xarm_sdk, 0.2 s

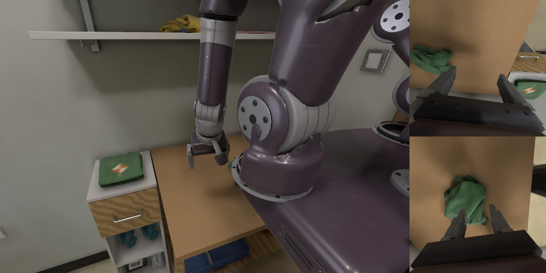R 392 -87 921, -1 0 -100, -100 3 1, 52. L 331 199 970, 35 -11 -93, 19 98 -4, 94. Base. Camera -142 380 1322, 84 -30 -46, -34 -94 0
right.set_servo_cartesian([391.8, -86.6, 921.0, 179.5, 0.0, -91.7])
right.set_gripper_position(472)
left.set_servo_cartesian([331.5, 199.2, 969.7, -177.5, 21.1, 169.9])
left.set_gripper_position(850)
base.move(0.0, 0.0, 0.0)

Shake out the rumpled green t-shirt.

right.set_servo_cartesian([396.6, -73.6, 916.2, 179.5, -0.1, -84.2])
left.set_servo_cartesian([328.5, 208.7, 974.7, -177.0, 23.0, 165.6])
base.move(-0.1, -0.1, 0.0)
